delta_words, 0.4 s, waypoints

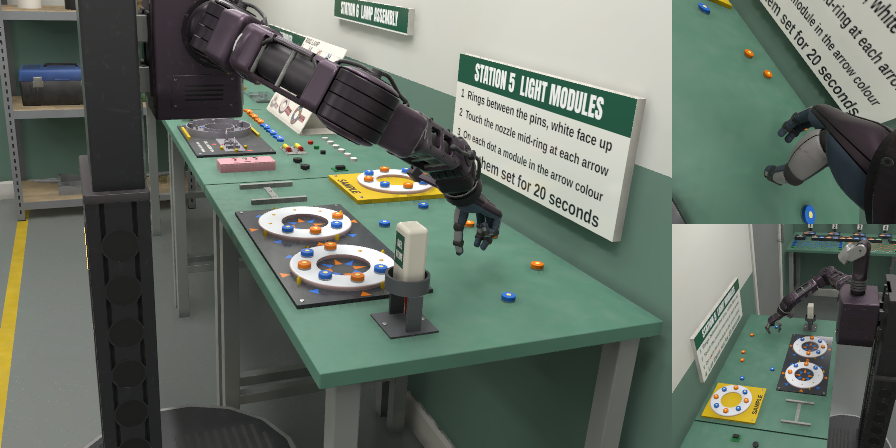R 257 468 1213, -1 100 0, 77 0 64, 42, tips 13 12 104, 20 67 105, 5 67 105, -9 34 55, -18 33 50. Base. Camera 1303, 1 34 94, 100 -4 0

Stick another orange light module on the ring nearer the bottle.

R right 110 down 7 away 31 tipaway 0 open 1t500500500i500500500m500500500r500500500l500500500 B500500500
